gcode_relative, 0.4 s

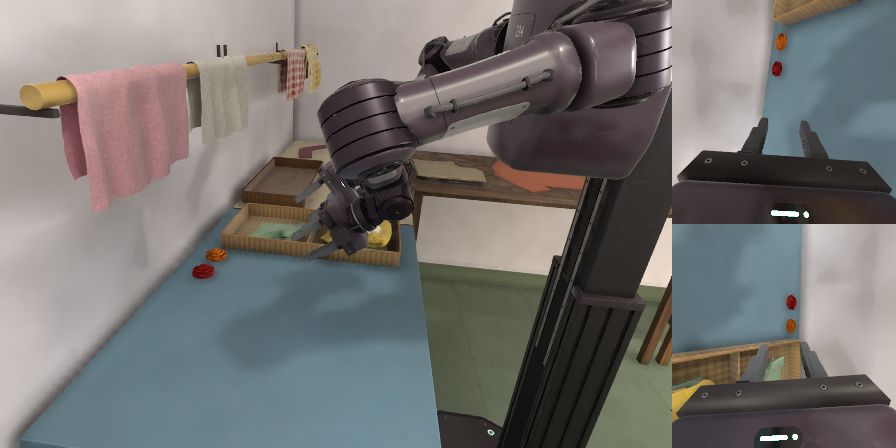R 503 -175 149, 75 30 -59, 59 12 80, 45. L 464 31 148, 81 -3 -59, -59 -11 -80, 45. Base. Camera 314 805 547, 10 -91 -40, -99 -14 6

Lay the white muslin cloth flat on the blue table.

T1 G91 G1 X1.9 Y-2.8 Z-1.4 A0.3 B0.0 C0.0 S44.9
T2 G91 G1 X1.6 Y-2.3 Z-0.6 A0.3 B0.0 C0.0 S44.8
M100 (base) 1.3 -3.8 -0.2
